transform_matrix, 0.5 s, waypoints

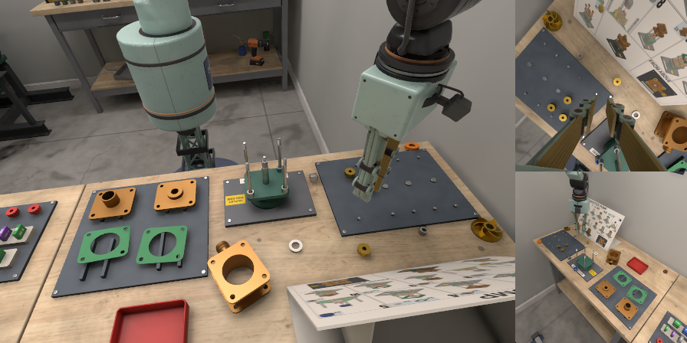R 467 -738 137, -2 1 -100, -80 -60 1, 25. Camera 234 -1087 563, 4 70 -71, 99 -12 -7
matrix: 0.596 -0.802 -0.020 0.467 -0.802 -0.597 0.012 -0.738 -0.022 0.009 -1.000 0.137; gripper: 0.025

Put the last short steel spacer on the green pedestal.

matrix: 0.031 -1.000 0.001 0.601 -0.999 -0.031 -0.004 -0.788 0.004 -0.001 -1.000 0.057
